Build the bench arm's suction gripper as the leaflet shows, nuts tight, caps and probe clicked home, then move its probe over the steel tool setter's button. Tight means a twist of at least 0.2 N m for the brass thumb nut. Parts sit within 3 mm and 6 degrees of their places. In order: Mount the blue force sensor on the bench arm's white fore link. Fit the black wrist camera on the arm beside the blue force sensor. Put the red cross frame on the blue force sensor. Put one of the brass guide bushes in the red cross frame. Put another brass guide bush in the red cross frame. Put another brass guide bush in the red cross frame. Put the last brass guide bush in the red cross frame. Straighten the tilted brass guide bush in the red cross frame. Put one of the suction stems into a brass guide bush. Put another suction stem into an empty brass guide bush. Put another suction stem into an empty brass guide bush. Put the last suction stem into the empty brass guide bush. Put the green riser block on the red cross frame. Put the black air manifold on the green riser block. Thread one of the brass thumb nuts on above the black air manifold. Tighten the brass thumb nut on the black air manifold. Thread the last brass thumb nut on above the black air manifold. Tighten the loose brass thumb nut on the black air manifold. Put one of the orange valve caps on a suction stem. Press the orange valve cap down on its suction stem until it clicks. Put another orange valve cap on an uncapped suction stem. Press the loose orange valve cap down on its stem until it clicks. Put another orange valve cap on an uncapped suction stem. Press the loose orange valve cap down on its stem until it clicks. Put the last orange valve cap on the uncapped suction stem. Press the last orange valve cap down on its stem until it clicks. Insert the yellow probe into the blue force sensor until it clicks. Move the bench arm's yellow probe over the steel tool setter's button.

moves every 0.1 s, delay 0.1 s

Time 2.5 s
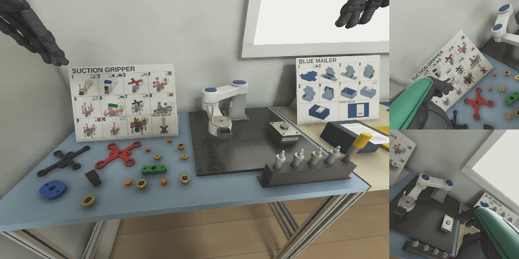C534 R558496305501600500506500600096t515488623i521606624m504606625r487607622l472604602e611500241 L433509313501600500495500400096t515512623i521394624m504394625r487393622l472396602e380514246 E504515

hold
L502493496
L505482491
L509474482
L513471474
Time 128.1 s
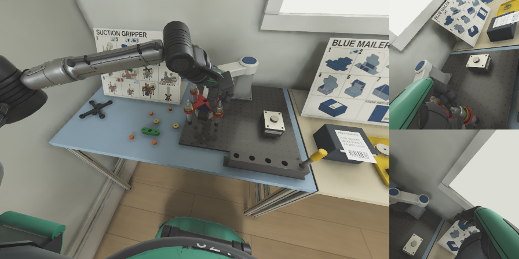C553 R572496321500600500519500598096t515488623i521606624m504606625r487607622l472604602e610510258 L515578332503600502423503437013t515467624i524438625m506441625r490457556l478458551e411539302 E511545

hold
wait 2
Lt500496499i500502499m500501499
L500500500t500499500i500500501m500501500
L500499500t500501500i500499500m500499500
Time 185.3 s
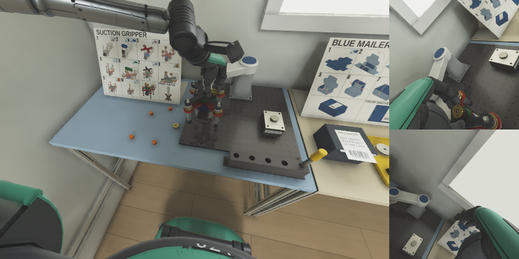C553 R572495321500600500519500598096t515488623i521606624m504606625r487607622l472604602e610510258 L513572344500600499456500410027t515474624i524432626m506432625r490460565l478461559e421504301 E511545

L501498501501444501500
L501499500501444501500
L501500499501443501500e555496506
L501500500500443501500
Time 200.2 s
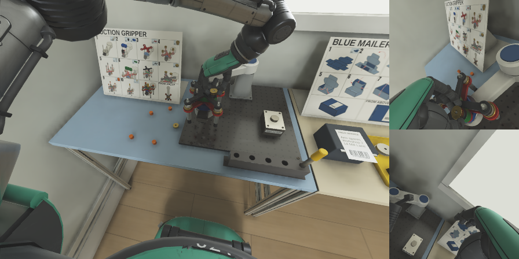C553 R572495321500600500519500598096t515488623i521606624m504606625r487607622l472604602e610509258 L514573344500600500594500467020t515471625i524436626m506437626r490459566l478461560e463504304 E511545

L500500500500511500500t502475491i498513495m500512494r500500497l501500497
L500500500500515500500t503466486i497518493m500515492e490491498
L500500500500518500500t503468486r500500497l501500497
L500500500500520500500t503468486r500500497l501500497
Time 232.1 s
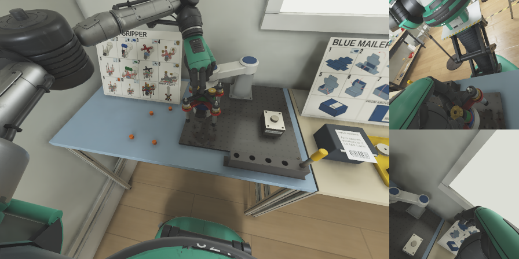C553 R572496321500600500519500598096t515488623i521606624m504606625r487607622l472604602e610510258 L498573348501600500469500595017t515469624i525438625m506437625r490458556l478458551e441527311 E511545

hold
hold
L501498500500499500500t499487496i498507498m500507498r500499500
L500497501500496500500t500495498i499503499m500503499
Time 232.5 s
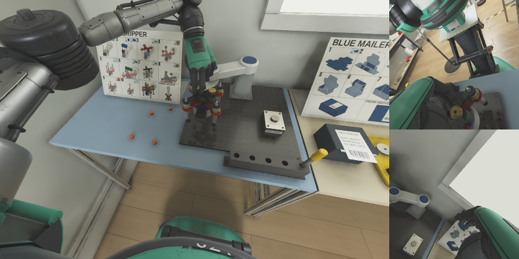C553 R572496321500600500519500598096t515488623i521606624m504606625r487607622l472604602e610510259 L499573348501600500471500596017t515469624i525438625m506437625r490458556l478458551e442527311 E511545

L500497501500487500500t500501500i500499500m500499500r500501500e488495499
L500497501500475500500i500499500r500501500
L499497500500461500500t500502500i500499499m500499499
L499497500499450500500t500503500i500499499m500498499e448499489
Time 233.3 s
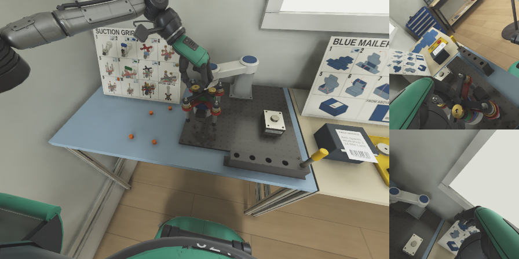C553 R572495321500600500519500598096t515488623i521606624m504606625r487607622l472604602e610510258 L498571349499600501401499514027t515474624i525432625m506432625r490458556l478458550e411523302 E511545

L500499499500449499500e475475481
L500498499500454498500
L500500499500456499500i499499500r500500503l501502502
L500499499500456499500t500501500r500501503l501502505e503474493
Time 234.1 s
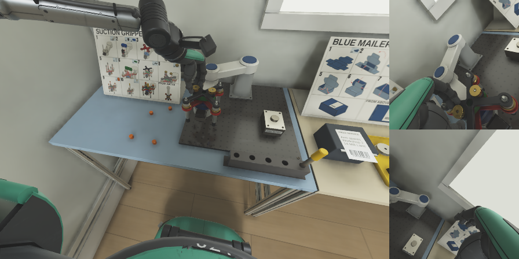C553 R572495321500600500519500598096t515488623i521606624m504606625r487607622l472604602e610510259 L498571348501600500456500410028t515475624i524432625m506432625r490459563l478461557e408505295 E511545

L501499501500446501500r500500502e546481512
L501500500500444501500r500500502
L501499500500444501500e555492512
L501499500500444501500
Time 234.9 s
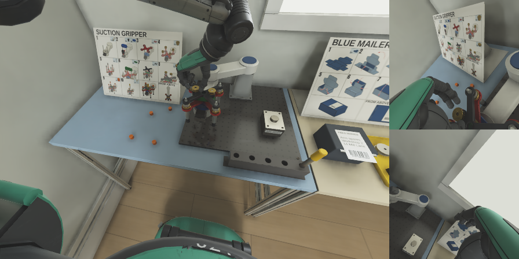C553 R572496321500600500519500598096t515488623i521606624m504606625r487607622l472604602e610510259 L499571349501600501595500468028t515475624i524431625m506431625r490459566l479461560e449501305 E511545

L501502499499454501500
L501501499499468500500
L500501499500486500500
L499500499500497500500
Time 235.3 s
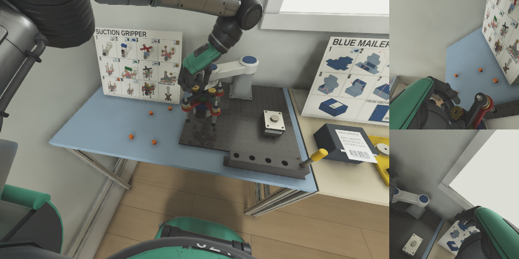C553 R572496321500600500519500598096t515488623i521606624m504606625r487607622l472604602e610510258 L499572348500600500599500514028t515475624i524431625m506431625r490459566l479461560e457507306 E511545

hold
L500500500
hold
hold
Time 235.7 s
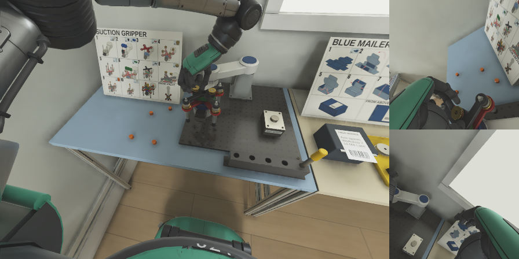C553 R572496321500600500519500598096t515488623i521606624m504606625r487607622l472604602e610510258 L499572348500600500599500514028t515475624i524431625m506431625r490459566l479461560e457508306 E511545

L500500500
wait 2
L500500500500502500500t500498500i500503500m500503500
L500500501500504500500t500496500i500505500m500504500
L500499500500505500500m500504500e501494498
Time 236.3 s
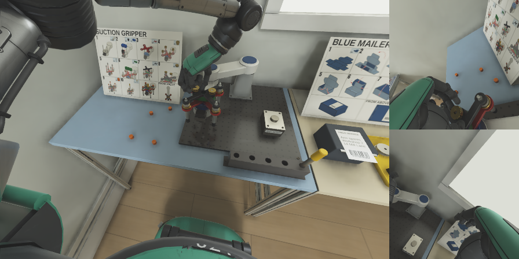C553 R572496321500600500519500598096t515488623i521606624m504606625r487607622l472604602e610510258 L499573348500600500599500512024t515473624i524434625m506434625r490459566l479461560e456507306 E511545

L500499500500508500500t500497500i500505500m500504500e498494498
L500499499500517500500t500500501i500505500m500504500
L500500499500527500500t500502500i500505500m500499500
L500500500500541499500t500494498i499502499m500502499e476483495
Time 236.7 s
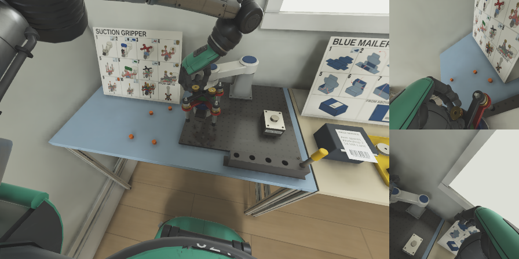C553 R572495321500600500519500598096t515488623i521606624m504606625r487607622l472604602e610510258 L499572348500600500600500494020t515472625i524438626m506437625r490459566l479461560e455505305 E511545

L500500500500553499500t501486496i498504498m500505498r500500497l500500498
L499499499500559500500t501481495i498508497m500509497e458483492
L498499499500560500500t501483495r500500497l501500497
L497500499500560500500t500483495i499509497m500508497r500500497l501499497e447495489
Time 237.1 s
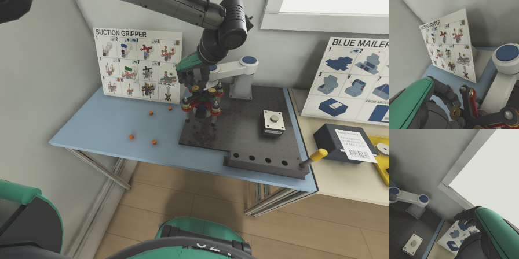C553 R572496321500600500519500598096t515488623i521606624m504606625r487607622l472604602e610510259 L499573349500600500559500419017t517470624i524439625m506437625r490459563l479461557e436498302 E511545

L497500500500560500500t499483495
L497500500500560500500r500500497l500500498e444510486
L497500500500559499500t498483495r500500497l500500498
L497500500500553499500
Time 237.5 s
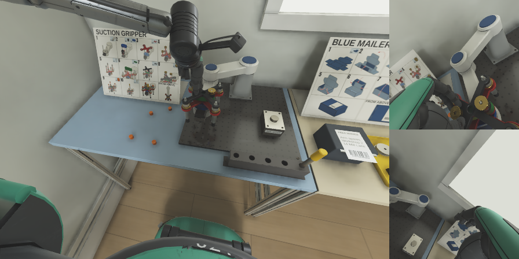C553 R572496321500600500519500598096t515488623i521606624m504606625r487607622l472604602e610510258 L499573348499600500476500403017t517470624i524439625m506437625r490460559l479461554e415501297 E511545

L497500501500546499500t497484495r500499497l500499498e471517491
L498499502500543499500
L498499502500542499500
L498499502500541499500m499509496r499499499l500499499e489536506
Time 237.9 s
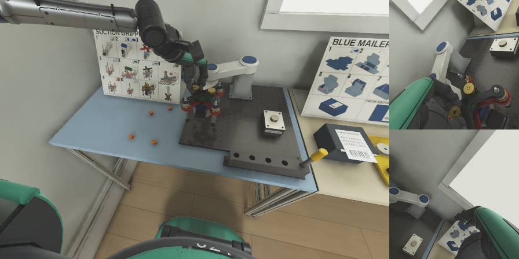C553 R572495321500600500519500598096t515488623i521606624m504606625r487607622l472604602e610510259 L499572348499600501421500438017t516469624i524439625m506437625r490459557l479460552e405509295 E511545

L498500503499542499500
L498500503499544499500
L500500502499547499500
L501499502499552500500e530518520
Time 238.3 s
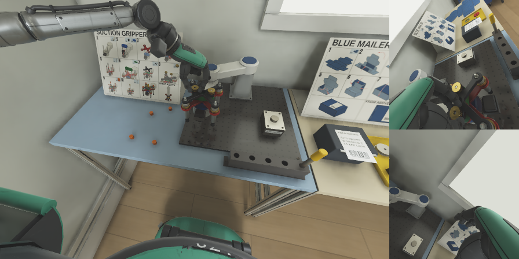C553 R572496321500600500519500598096t515488623i521606624m504606625r487607622l472604602e610510259 L498573349500600501401500489016t516469624i524439625m506437625r490458556l478459552e406520298 E511545

L501499502499557500500
L502499502499560499500t497484495i499507498r500499499l500499499e554509523
L502499502498560499500
L503499501499554500500
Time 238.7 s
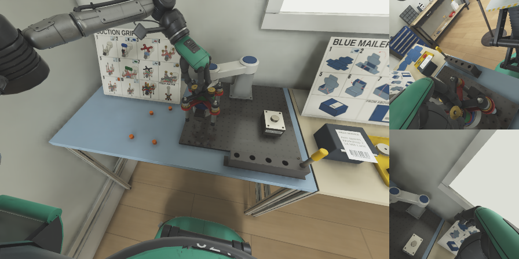C553 R572495321500600500519500598096t515488623i521606624m504606625r487607622l472604602e610510259 L498573349501600501424500566016t516469624i524439625m506437625r490458556l478458551e422526307 E511545

L503499500499546500500e552501508
L503499500499529501500
L503499500499512501500
hold
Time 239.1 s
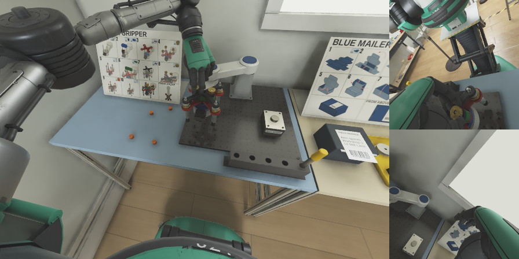C553 R572496321500600500519500598096t515488623i521606624m504606625r487607622l472604602e610510259 L498573349501600500470500596016t516469624i525438625m506437625r490457556l478458551e442526311 E511545

hold
L501498501500499500500t497487496i498507498m500507498
L501497501500496500500t499494498i499503499m500503499
L501497501500487500500t500501500i500499500m500500499
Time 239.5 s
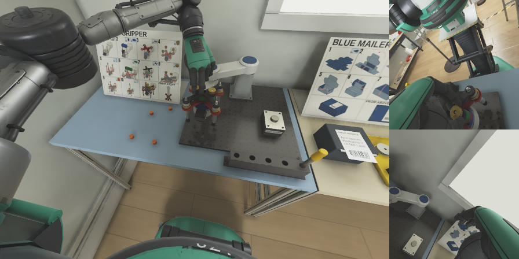C553 R572495321500600500519500598096t515488623i521606624m504606625r487607622l472604602e610510259 L498573349501600500469500595017t516469624i524438626m506436625r490457556l478458551e442526311 E511545

L501497501499475500500t500502500m500500499e477498498
L500497501499461500500t500502500i500499499m500499499
L499498500499450500500t500502500i500499499m500498500e448496489
L498498500500445499500t500503500i500498499m500497500
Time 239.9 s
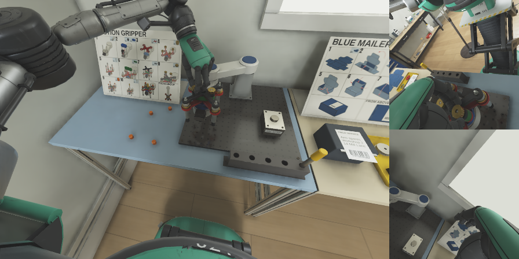C553 R572496321500600500519500598096t515488623i521606624m504606625r487607622l472604602e610510258 L498572349500600501434500575021t516471624i525434626m506435624r490457556l478458551e432526310 E511545

L498499499500443499500m500498500
L499499499499443499500i499499500e454488477
L500499499499444499500
L501499499500449499500i499501500e475475481
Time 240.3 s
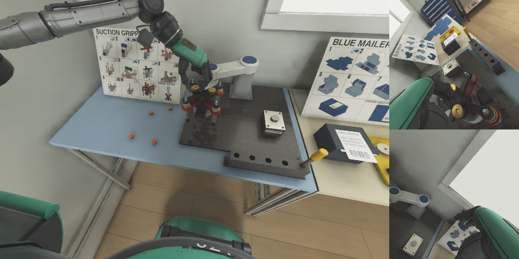C553 R572496321500600500519500598096t515488623i521606624m504606625r487607622l472604602e610510258 L498572350499600501400499494026t516474624i525432625m506433624r490457556l478458551e408521300 E511545

L500500499500454499500i500501500
L500499499500456499500i500499500r500501504l501502503
L500500499500457499500l501503504e502473492
L500500500500458499500t499501500r500502507l500501504e512470496
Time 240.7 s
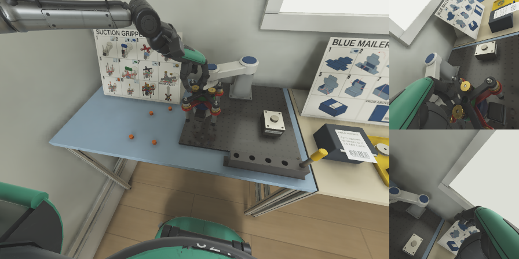C553 R572496321500600500519500598096t515488623i521606624m504606625r487607622l472604602e610510258 L498572349500600501419500441026t516474624i524433625m506433624r490458557l478459552e404513296 E511545

L500500500500456500500m501499500r500501504l500501502
L500500500500452501500m501499500r500500502l500500502e528477506
L500500500500448501500m500499500r500500502
L501499501500446501500m500500501r500500502l501500502e545482512
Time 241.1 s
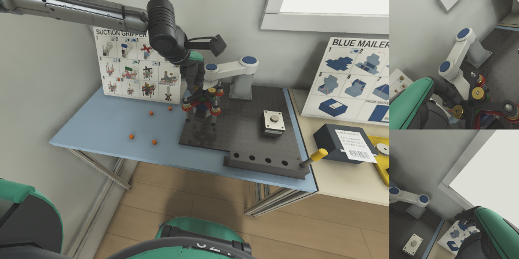C553 R572496321500600500519500598096t515488623i521606624m504606625r487607622l472604602e610510259 L498572349501600500481500402028t515475624i524432625m506432625r490459563l478460556e415500297 E511545

L501499501500445501500r500500502
L501499500500444501500i499500500r500500502l500500502e555490511
L501500499500444501500l500500502
L501500499500444501500
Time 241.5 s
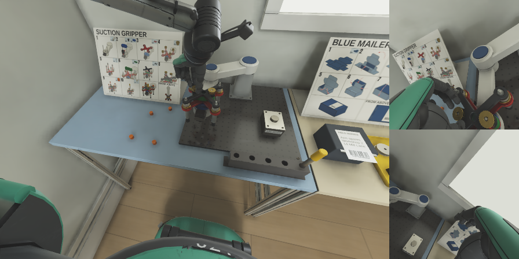C553 R572496321500600500519500598096t515488623i521606624m504606625r487607622l472604602e610510259 L498571349501600501557500418028t515475624i524432625m506432625r490459565l478460558e436496301 E511545

L501501499499444501500e547512509
L501501499499444501500
L501502499499447501500
L501503499499453500500
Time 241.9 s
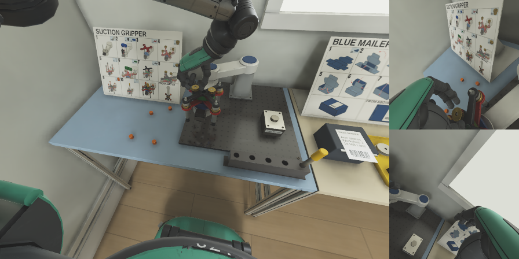C553 R572495321500600500519500598096t515488623i521606624m504606625r487607622l472604602e610510258 L499572349500600501599500484028t515475624i523432625m506432625r490459565l478460559e452502305 E511545

L501502499499466500500e519514503
L500501499499484500500
hold
L500500499500500500500
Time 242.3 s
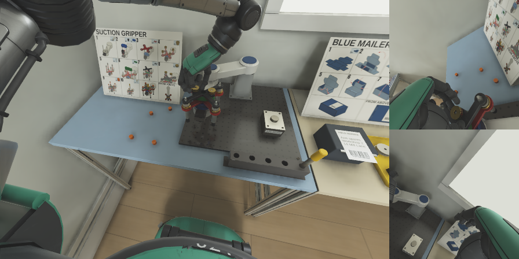C553 R572496321500600500519500598096t515488623i521606624m504606625r487607622l472604602e610510259 L499573349500600500599500515028t515475624i523432625m506432625r490459565l478460559e457506306 E511545

L500499500
L500499501500501500500t500496500i500504500m500505500
L500500500500503500500
L500500500500505500500t500496500i500504500m500506499
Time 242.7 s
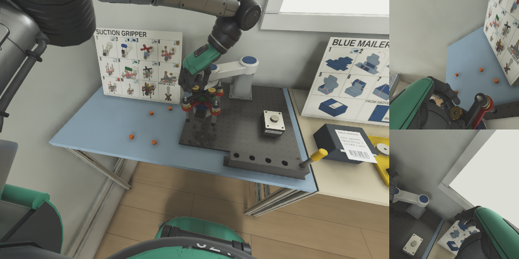C553 R572496321500600500519500598096t515488623i521606624m504606625r487607622l472604602e610510258 L499573349500600500599500513022t515472624i523434625m506435626r490459565l478460559e457506305 E511545

L500500499500507500500t500496500i500504500m500501499
L500499499500512500500t500501500i500504500
L500499500500521500500i500499500m500501500
L500500500500534500500t500493498i500502499m500504499
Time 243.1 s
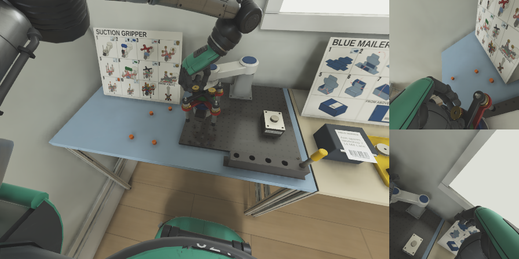C553 R572496321500600500519500598096t515488623i521606624m504606625r487607622l472604602e610510258 L499573349500600500600500494021t515472624i524437625m506436625r490459565l478460559e455504305 E511545

L500500499500548500500t501486496i499505498m500507498r500500497l501500498e472480493
L499500499500557500500t501481494i499508497m499510496
L498499500500559500500t501483495r500500497l501500497
L498499500500559500500r500500497e450491490
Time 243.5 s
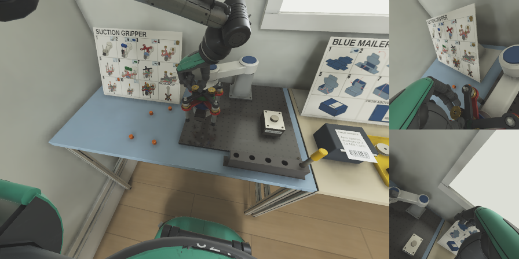C553 R572495321500600500519500598096t515488623i521606624m504606625r487607622l472604602e610510259 L499573349500600500567500426017t517470624i523438624m506438625r490459563l479460557e440498303 E511545

L498500500500560500500t499483495i499507498l500500498
L497500500500560500500r500500497l500500498e443506487
L497500500500560499500m501507497l500500498
L498500501500556499500t498484495r500499497l500499498e453517487
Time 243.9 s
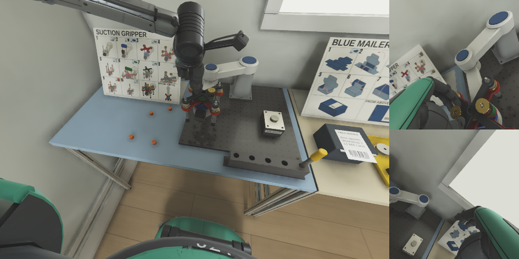C553 R572496321500600500519500598096t515488623i521606624m504606625r487607622l472604602e610510259 L499573349499600501497501400017t518469624i524437625m505438625r490460560l479460555e423498299 E511545

L498500501500549499500
L498499501500544499500t497484495r500499498l500499498
L498500502499542499500
L499500502499540499500r500499498l500499498e486531503
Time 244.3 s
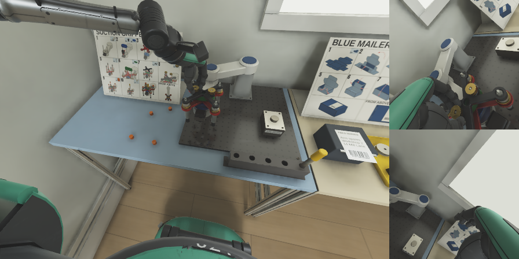C553 R572496321500600500519500598096t515488623i521606624m504606625r487607622l472604602e610510258 L498573349500600501426500432017t517469624i524437625m507437625r490459557l478459552e406507295 E511545

L499499502500539499500
L498500502499542499500
L499500503499545500500
L500500502499549500500
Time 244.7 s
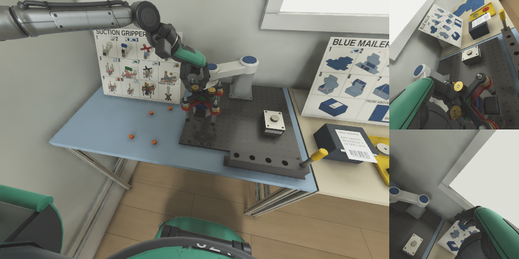C553 R572495321500600500519500598096t515488623i521606624m504606625r487607622l472604602e610510259 L498573349500600502401500487017t516469624i524438625m507437625r490458556l478458551e407519299 E511545

L500500502499554500500
L501500502498558499500e548514524
L501500501498560500500
L502499501498558500500
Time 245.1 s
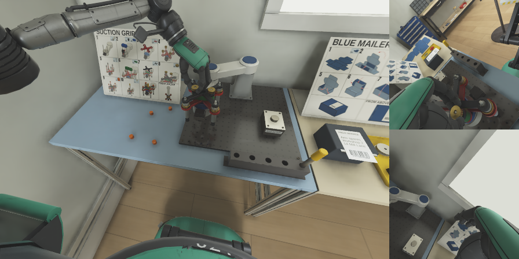C553 R572495321500600500519500598096t515488623i521606624m504606625r487607622l472604602e610510259 L498573349501600502423499564017t516469624i524437625m507437625r490458556l478458551e424525308 E511545

L502499501498551500500e559501511
L502499500499540500500
L502499499500522501500
L502499499499507501500t497485495r499499500
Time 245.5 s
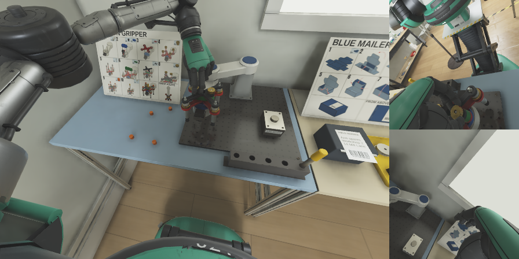C553 R572496321500600500519500598096t515488623i521606624m504606625r487607622l472604602e610510259 L498573349501600501470500595017t517469624i524437625m507437625r490458556l478458551e442526311 E511545

hold
hold
L501498500t498490497i499505499m499506498
L501498501500496500500t499498500i500501500m500501500
L500497501500486500500t500501500i500499500m500499500
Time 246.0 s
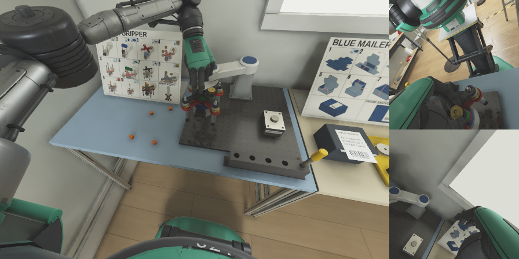C553 R572496321500600500519500598096t515488623i521606624m504606625r487607622l472604602e610510259 L498573349501600500470500596018t517469624i524437625m506436625r490457556l478458551e442526311 E511545

L500497500499475500500t500502500i500499500m500499500
L499498500499461500500t500502499i500499499m500499499e459498494
L499498500499450500500t500502500i500498500m500498500
L498498499499445500500t500502500m500498500e444494483
